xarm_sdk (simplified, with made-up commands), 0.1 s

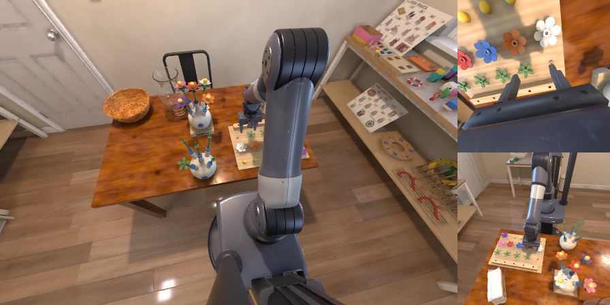R 504 -25 108, 2 -3 -100, -8 100 -3, 63. Base. Head -8 60. Camera 8 145 745, 50 -7 -86, -13 -99 0
arm.set_servo_cartesian([504.1, -25.3, 108.2, -178.2, 1.3, -175.6])
arm.set_gripper_position(487)
base.move(0.0, 0.0, 0.0)
head.move(-7.6, 59.7)

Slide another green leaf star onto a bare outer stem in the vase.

arm.set_servo_cartesian([523.7, -52.0, 74.6, -179.4, 0.4, -176.6])
